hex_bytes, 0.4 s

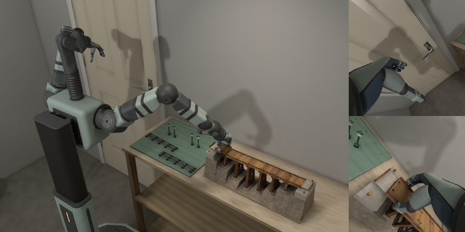R 185 1070 1419, 2 100 -2, 65 0 76, 53, tips 13 6 104, 20 72 105, 5 72 105, -9 37 47. L -512 783 1996, 0 100 0, -59 0 -80, 81, tips 13 10 103, 18 -89 104, 3 -89 105, -11 -90 102. Base. Camera 2092, -3 52 85, 100 6 0

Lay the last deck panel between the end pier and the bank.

80A7F687B800800800871800800800800800800800800800800800800800800800800800800000800800800800800800800800800800800800800800800
